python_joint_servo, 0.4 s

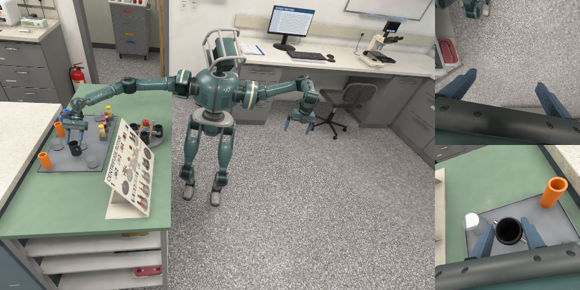R joints 87 74 -93 39 -53 55 -54, 535 -692 114, 68 7 -73, 12 -99 2, 49. L joints 11 115 4 100 117 -101 11, 337 473 284, 0 0 -100, 0 100 0, 110. Torso joints 381. Base. Camera 1432 38 1034, -76 2 -65, -9 99 13
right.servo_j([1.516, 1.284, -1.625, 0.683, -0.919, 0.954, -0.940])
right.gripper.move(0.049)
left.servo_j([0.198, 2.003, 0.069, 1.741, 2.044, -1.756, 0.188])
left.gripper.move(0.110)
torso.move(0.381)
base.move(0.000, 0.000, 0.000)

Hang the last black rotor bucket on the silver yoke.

right.servo_j([1.586, 1.605, -1.623, 1.207, -1.009, 0.966, -0.864])
right.gripper.move(0.040)
left.servo_j([0.201, 2.002, 0.067, 1.741, 2.043, -1.756, 0.188])
